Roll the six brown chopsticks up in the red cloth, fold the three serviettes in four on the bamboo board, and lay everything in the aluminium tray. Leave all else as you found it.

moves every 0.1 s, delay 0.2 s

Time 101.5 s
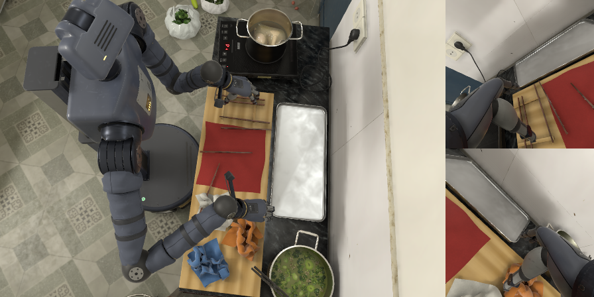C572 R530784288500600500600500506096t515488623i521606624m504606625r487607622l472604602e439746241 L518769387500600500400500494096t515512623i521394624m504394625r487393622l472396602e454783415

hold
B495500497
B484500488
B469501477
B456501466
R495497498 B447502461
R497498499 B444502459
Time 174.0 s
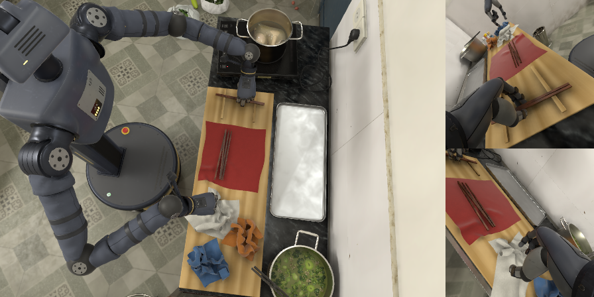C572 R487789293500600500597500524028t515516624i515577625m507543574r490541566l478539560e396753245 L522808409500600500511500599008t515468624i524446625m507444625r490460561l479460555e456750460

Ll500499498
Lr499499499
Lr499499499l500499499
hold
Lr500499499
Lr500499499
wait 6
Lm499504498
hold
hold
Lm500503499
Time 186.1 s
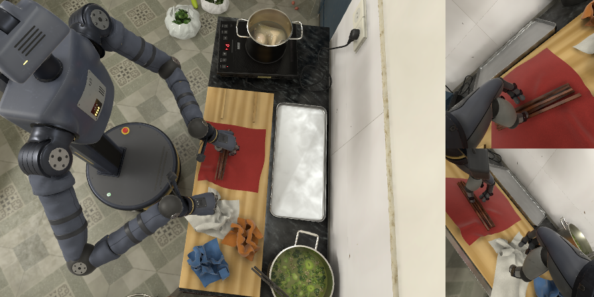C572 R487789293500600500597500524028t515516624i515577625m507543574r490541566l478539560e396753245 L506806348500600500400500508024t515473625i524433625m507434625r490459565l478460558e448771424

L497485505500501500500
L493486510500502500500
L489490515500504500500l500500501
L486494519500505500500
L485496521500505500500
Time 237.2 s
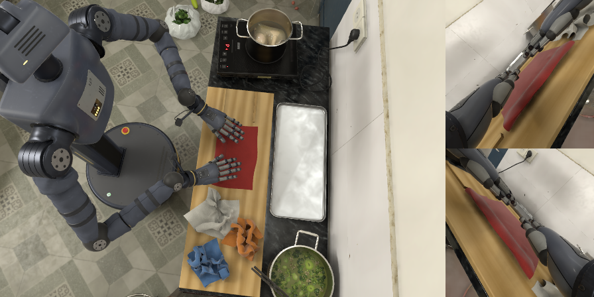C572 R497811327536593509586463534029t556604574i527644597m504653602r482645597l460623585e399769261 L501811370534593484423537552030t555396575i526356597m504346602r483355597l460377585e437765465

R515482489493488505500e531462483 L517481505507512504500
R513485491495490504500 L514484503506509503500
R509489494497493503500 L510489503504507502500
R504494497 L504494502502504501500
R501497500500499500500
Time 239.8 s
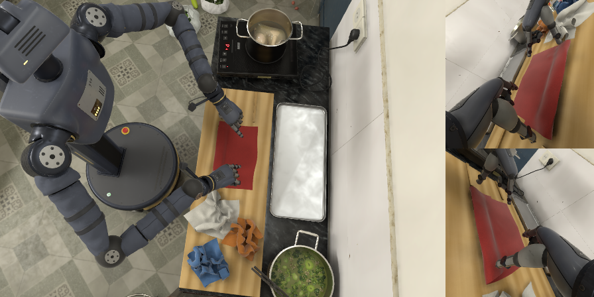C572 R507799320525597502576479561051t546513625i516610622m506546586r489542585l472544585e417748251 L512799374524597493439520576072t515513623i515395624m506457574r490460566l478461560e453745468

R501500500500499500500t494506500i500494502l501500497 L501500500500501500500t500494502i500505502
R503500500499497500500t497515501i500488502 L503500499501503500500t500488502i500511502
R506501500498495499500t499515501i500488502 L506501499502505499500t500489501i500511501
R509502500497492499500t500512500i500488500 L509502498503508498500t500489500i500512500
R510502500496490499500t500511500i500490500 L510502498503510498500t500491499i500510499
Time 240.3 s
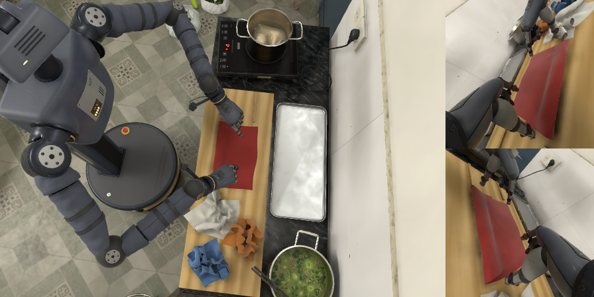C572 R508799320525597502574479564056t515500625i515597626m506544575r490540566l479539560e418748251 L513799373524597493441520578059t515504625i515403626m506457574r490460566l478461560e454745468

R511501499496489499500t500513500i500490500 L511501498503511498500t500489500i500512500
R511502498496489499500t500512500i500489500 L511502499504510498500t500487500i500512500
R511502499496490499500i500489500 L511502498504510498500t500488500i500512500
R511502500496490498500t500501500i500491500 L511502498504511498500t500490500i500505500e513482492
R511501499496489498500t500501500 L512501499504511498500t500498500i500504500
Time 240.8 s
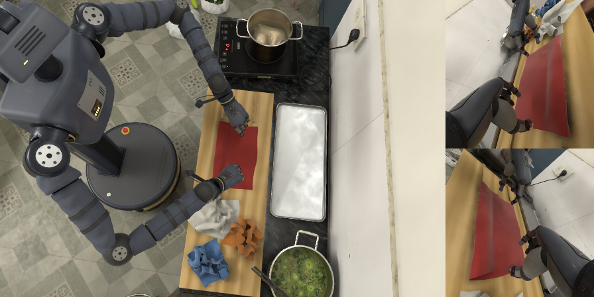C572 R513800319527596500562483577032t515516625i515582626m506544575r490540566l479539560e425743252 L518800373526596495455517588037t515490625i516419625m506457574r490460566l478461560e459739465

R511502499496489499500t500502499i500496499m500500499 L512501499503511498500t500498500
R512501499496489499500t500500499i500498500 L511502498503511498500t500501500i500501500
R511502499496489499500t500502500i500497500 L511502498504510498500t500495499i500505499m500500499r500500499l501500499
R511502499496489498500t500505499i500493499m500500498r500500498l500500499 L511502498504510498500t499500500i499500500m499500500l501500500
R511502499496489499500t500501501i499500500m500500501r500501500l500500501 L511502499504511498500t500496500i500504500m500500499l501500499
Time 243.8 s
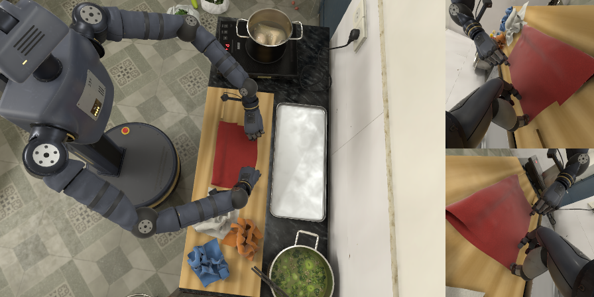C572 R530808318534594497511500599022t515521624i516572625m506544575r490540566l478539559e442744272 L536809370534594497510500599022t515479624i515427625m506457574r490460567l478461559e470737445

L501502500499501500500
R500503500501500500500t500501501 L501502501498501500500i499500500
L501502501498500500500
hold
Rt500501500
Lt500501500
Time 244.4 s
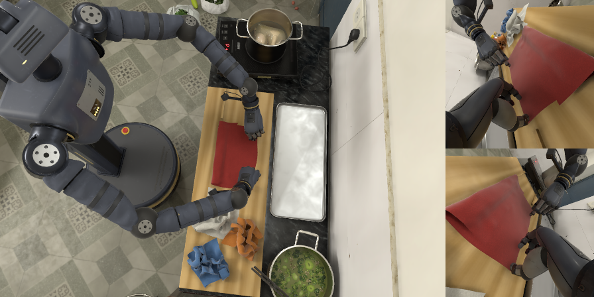C572 R530808318534594497511499599023t515520625i515573625m506544575r490540566l478539559e442744272 L536808370534594495511502599022t515479624i515427625m506457574r490460567l478461559e469738445

Rt500506500i500496500 Lt500497500i500504500
R501503501i500495500 L500502498t500496500i500505500
R501503503i500495500 L500502497
R501503504t501507499i500495500 L500502495t501496500i501505500
R501503504i500495500 L500502496t501496500i500505500
R500503504t502507499i500496499m500500499 L500502496t501495500
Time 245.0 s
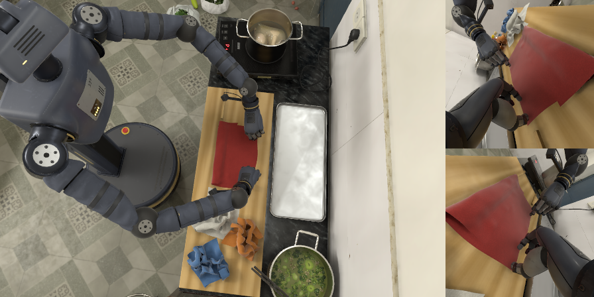C572 R530808319534594497511499599018t513523625i515569625m506544574r490540566l478539559e442744272 L536809369534594495510502599018t514477624i515431625m506457574r490460567l478461559e469738445

R500503504t502509498i501493498m500500497r500500497l501500498 L500502496t501495500
Rt502511498i501492498 Lt501499500i500501500
Rm500500497r500500497l501501497 L499502498t502495499i501506499m500500499r500500499
Rm500500497r500500497l501500497 Lt502490498i501510498m500500497r500500497l501499497
Ri500498500m500500497r500500497 Lt502489497i501510497
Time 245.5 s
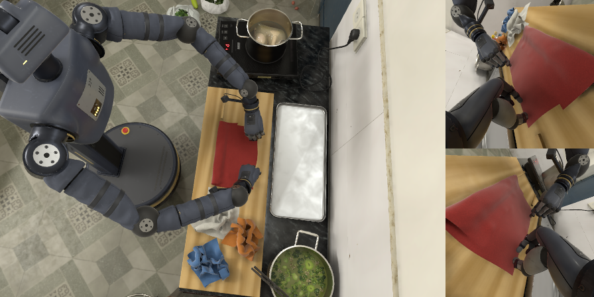C572 R530808320534594497511499599001t514535623i516559624m506544572r490540564l479539558e443744273 L536809368534594495510502599013t513474624i515436625m506457574r490460567l478461559e469738444

Rt501500500i500500501m500500497r500500497l500500498 Lt502491498i501507498m500500497r500500497
Rt501498501i500502501m500500497r500501497l500501498 Lt501503502i499492502m500500502r500500502l500500502
Rt500498501r500501499 Lt501507503r500500502l500500502
Rt500498501i499503501m501500500l500501500 Lt501509503
Rt500497501i499503501m500500502r499501502l500500502 Lt501508502i499495501r500500501l500500501
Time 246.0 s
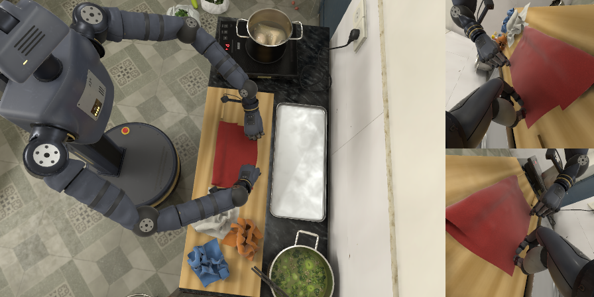C572 R531808320534594497511499599000t515538623i517556624m506544567r490540559l479540554e443744273 L536809368534594495510502599001t515465623i516442624m506457572r490460565l479461558e469739444

Rr500500502 Li500498500
R500498500t500495501i499504501m500500502r500500502 L501498501t501516501i499491500
R500492500500501500500t500490501i499509501m500499503r500500502l500500502e501493494 L501492501500498501500t502518500i500491500e503491504
R501490500501505501500t500486501i499513501m500499504r500500502 L500490500499494502500t501513499
R500493500503511503500t500488500i500512500r500500502 L499493500497490503500t500501499
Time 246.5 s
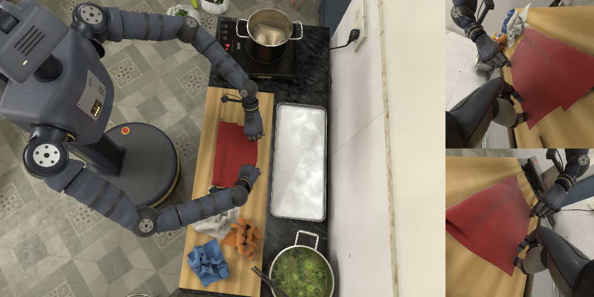C572 R530808320534594497511499599002t515534624i516560625m507544569r490541562l479540556e442744272 L536808368534594495510502599018t515478625i515432626m506457574r490460566l478461559e469738444

R498497500504514504500t500492500i500507500m500500502r500500502l500500502 L498497500497487505500t499495500
R498499500505514504500m500501502r500500502 L499498500497486505500
R499500500505514504500r500500502 L500499500496485505500
R499500499504514504500l500499501 L499500500496485505500
R499499500504514504500 L499499501497486505500
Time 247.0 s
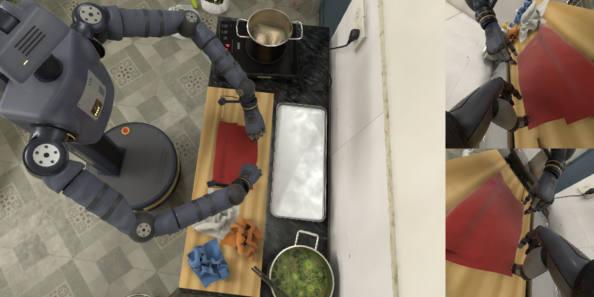C572 R530805320527596497532494595022t515521624i515573625m507543573r490541565l478540558e441742269 L535805368527596497489507599024t515481625i515427626m506457574r490460566l478461559e470734447

R499499501505515504500 L499499500497486505500e503490501
R499499500505515504500l501500500 L499499500497486505500
R499499499504514504500 L499499500497486505500
R499500499504514504500 L499499501496485505500
R499500500504514504500e500495496 L499500500496485505500
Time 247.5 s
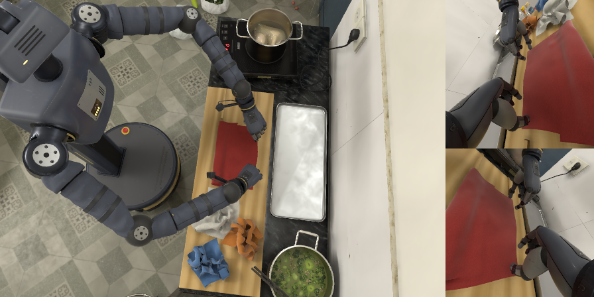C572 R529805320519598499557490582023t515520624i515573625m507544574r490541566l479539559e439741266 L535805368519598497462510592023t515480625i515427626m506457574r490460566l478461559e471730449

R499499500504515505500 L499499501497486505500
R499499500504515504500 L499499500497486505500
R499500499504514504500 L499500501497485505500e499502501
R498500500505514504500 L499500500497485505500
R499499500505515504500 L499499501497486505500
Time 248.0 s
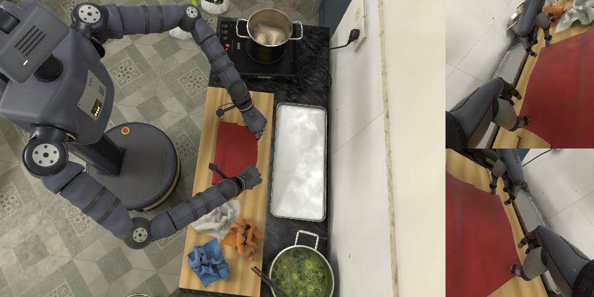C572 R528805320512599502577490563023t515520624i515573625m507544574r490541566l479540559e439739264 L534805368511599495437511577023t515480625i515427626m506457574r490460566l478461559e471729450

R499499500504515504500 L499500501496486506500
R499499499504514504500 L499499501496485505500
R498500499504514505500 L498500500497485505500
R498500499504515505500 L499499500497486505500
R499500500504515504500 L499499500497486505500
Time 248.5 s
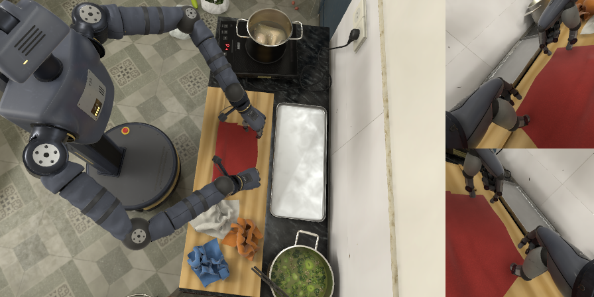C572 R527805320505600508592492539023t515520624i515573625m507544574r490541566l479540559e438741263 L533805368503599490418508557023t515480625i515427626m506457574r490460566l478461559e470733451

R499499500504514504500 L499500501497486505500
R499500500504514504500 L499500501497486505500e500502498
R499500499504514504500 L499500501497486505500
R498500499505514504500 L498499500497486505500
R498499500504512503500 L498500500497488504500
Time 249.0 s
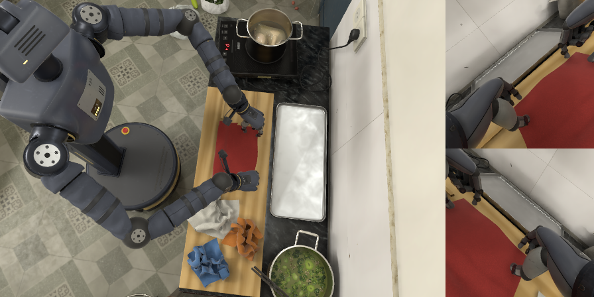C572 R527805320500599515599498512023t515520624i515573625m507544574r490541566l479540559e437743264 L532804369497599485405502532023t515480625i515427626m506457574r490460566l478461559e469735450

R499500500502509503500 L499500500498491503500
R500500500501506502500 L500500501499495502500
R500500500 L500500501500498501500
hold
hold
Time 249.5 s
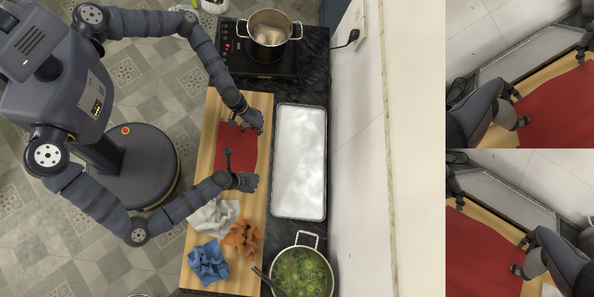C572 R526804320499598521600503494023t515520624i515573625m507544574r490541566l479540559e436745265 L532804369494598480401497516023t515480625i515427626m506457574r490460566l478461559e468737449

R500501500 L500501499
R500503500 L500503499
R500505500 L500505500
R500506500e501499500 L500507500
R499507501 L500508500
R500506500 L499507500
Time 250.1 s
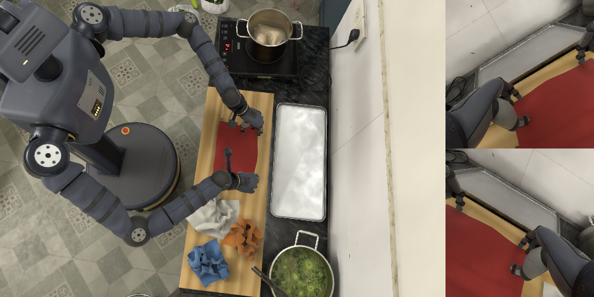C572 R526806320499598521600503494023t515520624i515573625m507544574r490541566l479540559e436746266 L532805369494598480401497516023t515480625i515427626m506457574r490460566l478461559e468738449

R500506500 L500505500
R500504500 L500504500
hold
hold
Ri499501500
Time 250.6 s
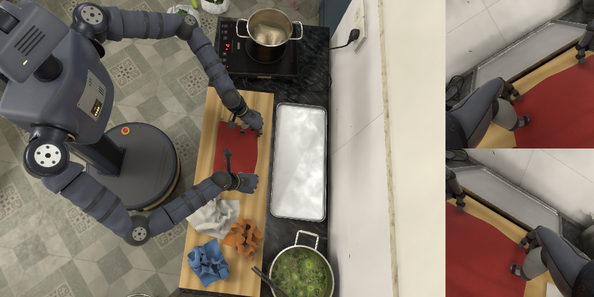C572 R526808320499598521600502495023t515520624i515572625m507544574r490541566l479540559e437746266 L532808368494598480401497516023t515480625i515427626m506457574r490460566l478461559e468740448

Li499499500
Rt500504500i500497500 Lt500495500i500504500
R498503500t500505500i500496500 L499503501500500501500t500494500i500505500
R497503500500500502500 L498503501500500502500t500494500i500505500
R496503500500500503500t500504500i500496500 L496503501t500494500i500505500
Rt500503500i500496500 L496503501501500502500t500494500i500505500
R497504499500500502500t500503500i500496500 L496503501501500503500t500494500i500506500
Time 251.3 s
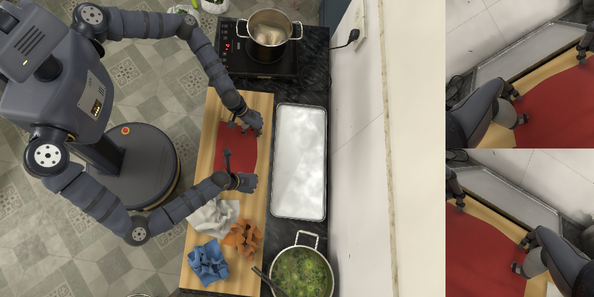C572 R526808320499598521600502495018t515524624i515571625m507544574r490541566l479540559e436746266 L532808368494598480401497516017t515476625i515430626m506457574r490460566l478461559e468740448

R496504499500500503500t500503500i500496500 L497503500t500495500i500506500
R496504500500500503500t500504500i500496500 L497503500500500502500t500494500i500506500
R496504500500500503500i500496500 L496503500500500503500t499494500i500506500
R496504500t500504500i500496500 L496503501t500494500i501506500
R496504500500500503500t500503500i500497500 L497504501501500502500t500494499i501507499
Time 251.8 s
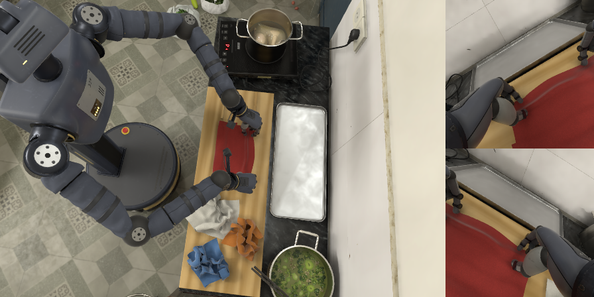C572 R524808321496598521600505495010t515529624i515565625m507544574r490541566l479540559e437746266 L530808369491598480401495516005t515467625i515438626m506457574r490460566l478461559e468739448

R496504500t500504500i500497500 L497503501501500502500t500494500i501506500
R496504500500500502500t500504500i500497500 L497503501501500502500t499493500i500505500
R496503500500500503500t500504500i500497501 L497503501501500502500i500505500
R496503500t499504500i500498501 L496503501501500503500t500493499i501507498
Rt499504500i500497500 Lt501492497i502509497
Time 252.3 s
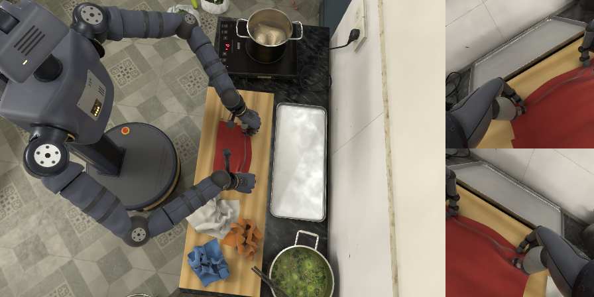C572 R523808321494597521600508495002t515535624i516559625m507544574r490541566l479540559e436746265 L528808369488597480402492516000t515460626i516445626m506457574r490460566l478461559e468739449

R498504500t500504500i501495500 Lt501488496i502511496m500500498r500500498l501500499
Rt500504500 Lt501484495i502514495m500500497r500500497l501500497
Rt500504500i500496500 Lm500500497
Rt500506500i500495500 Lm500500497r500500497
Rt500507500i500499500 Lm500500497r500500497l500500498
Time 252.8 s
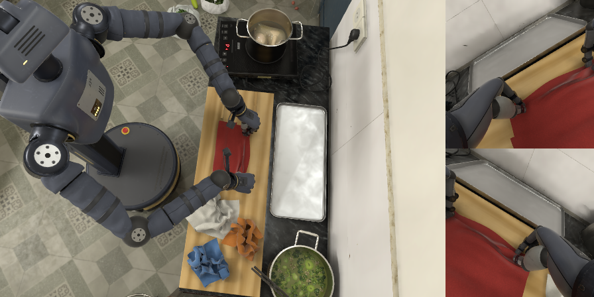C572 R522808321492597521599509495000t515539625i517554626m507544574r490541566l479540559e436746265 L527809369486597481402489516000t514459626i517450625m506457572r490460565l479461558e468739449

Rt500506499i500498499 Lm500500497l500500498
Rt501510497i501492498m500500499r500500499 Lm500500497r500500497l500499498
Rt501517495i502486495m500500497r500500497l500500497 Lm500500497r500500497l501499498
Rt501518494 Lm500500497l500499498
Rm500500497r500500497 Lm500500497r500499498l500499498
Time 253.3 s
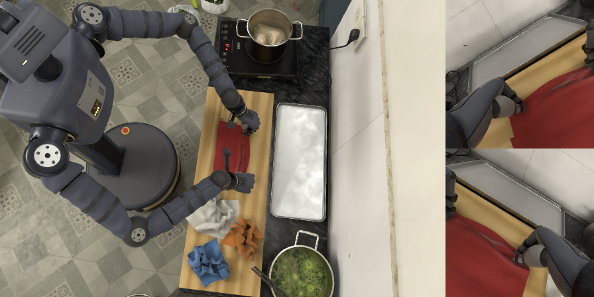C572 R522808321492597521599510495000t514538626i516553626m507544574r490541566l479540559e436746265 L527809369486597481402489516000t514459626i517450625m506456568r490460561l479460555e468739448

Ri503486495m500500497r500500497l501501498 Lr500499498l500499498
Rm500500497l501501498 Lm500499498
Rm500500497r500500497l500501498 Lr500499499
Rt501517495m500500497r500500497l500500498
Rm500500497l500500498 Lr499499499
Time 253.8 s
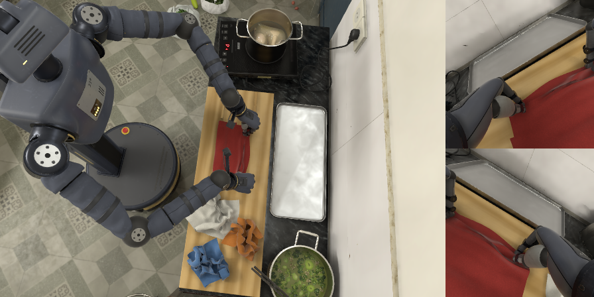C572 R522808321492597521599510495000t515539626i518552626m507544569r490541561l479540555e436746265 L527809369486597481402489516000t514459626i517450625m506456564r490459557l479458551e468739448

Rm500500497r499501497l500501498 Lr499499499
Rm500500497l500501498 Lr499498499
Rm500501498
Rr500501499
Rm500501499
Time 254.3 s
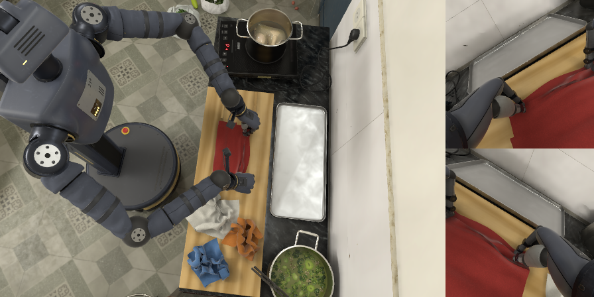C572 R522808321492597521599510495000t515540626i519552626m507544564r490541557l478541552e436746265 L527809369486597481402489516000t514459626i517450625m506455563r490458556l478458551e468739448

Rr500502499
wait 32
R499501500 L500500501
R498498500 L499498501
R497495500 L498494500
R496491500 L496490500e501493504
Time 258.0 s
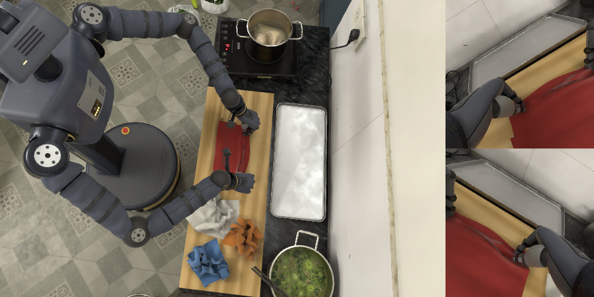C572 R522808321491597521599510495000t515540626i519552626m507545563r490543556l478542551e436746265 L527808369486597481402489516000t513459626i517450625m506455563r490457556l478458551e468739449

R496489500 L496488500e501492505
R496489500 L496489501e501493505
R496490501 L497490501
R497490501 L497491500
R498491501 L497492500t502497499i500499500m500500501r500500501l500500501
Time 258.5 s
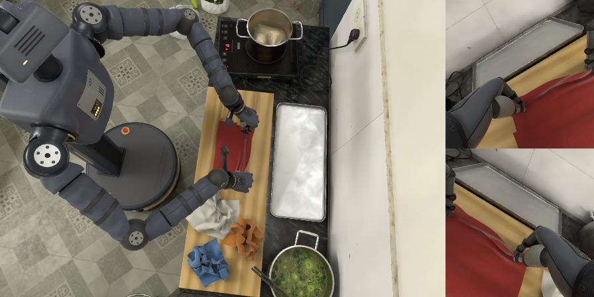C572 R520804321491597521599510495000t514540626i519552626m507545563r490543556l478542551e435744263 L525804369486597481402489516000t513459626i517450625m506455563r490457556l478458551e468736451

R498494500 L498494500t502498498m500501505r500502504l501501504
R499497500 L499497500i500501500m500501507r500502506l501502505
Lt502495498i501506499m500501507r500502506l501502505
Lt501493498i501507498m500500503r500501503l500501502
Lt501493498m500500499r501500500
